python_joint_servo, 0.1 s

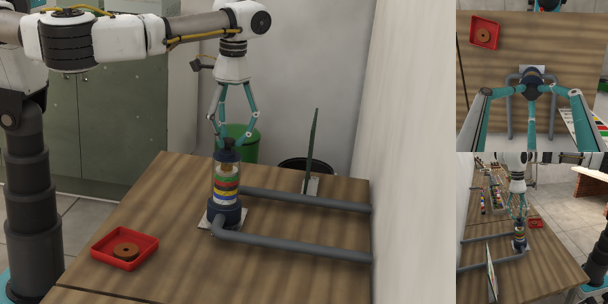R joints 94 30 -88 76 -89 94 161, 602 -88 209, 0 0 -100, 42 91 0, 29, tips 0 -21 199, 17 11 199, -19 10 200. Torso joints 388. Base. Camera 918 -1272 739, -23 88 -41, 96 28 5
arm.servo_j([1.646, 0.515, -1.538, 1.320, -1.548, 1.640, 2.808])
arm.gripper.move(0.029)
arm.move_thumb(0.000, -0.021, 0.199)
arm.move_index(0.017, 0.011, 0.199)
arm.move_middle(-0.019, 0.010, 0.200)
torso.move(0.388)
base.move(0.000, 0.000, 0.000)

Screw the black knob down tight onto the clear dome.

arm.servo_j([1.642, 0.517, -1.532, 1.316, -1.551, 1.641, 2.367])
arm.gripper.move(0.030)
arm.move_index(0.018, 0.012, 0.199)
arm.move_middle(-0.020, 0.011, 0.200)
